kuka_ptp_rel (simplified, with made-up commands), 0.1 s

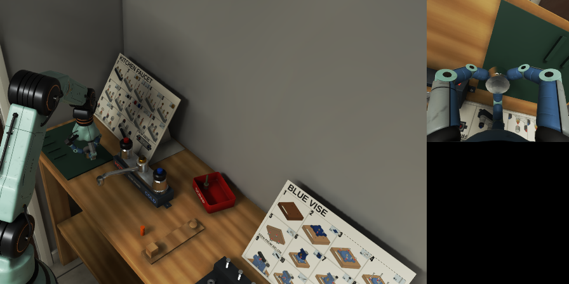R joints -36 22 102 -8 49 -37, 382 280 54, 0 -1 -100, 21 98 -1, 34, tips 0 -25 132, 22 12 132, -21 12 132. Torso joints 254. Base. Camera -189 -810 1125, 59 50 -63, 71 -70 11

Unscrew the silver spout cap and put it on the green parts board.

PTP_REL {A1 0.16, A2 0.80, A3 0.30, A4 0.22, A5 -1.05, A6 3.76}
GRIP(19.2)
